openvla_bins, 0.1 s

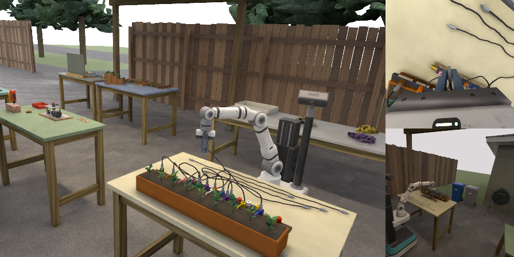R 68 128 1710, -7 97 24, 99 9 -6, 14. Base. Camera 816, 6 -96 -29

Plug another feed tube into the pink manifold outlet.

123 131 120 117 136 133 0 128 128 128
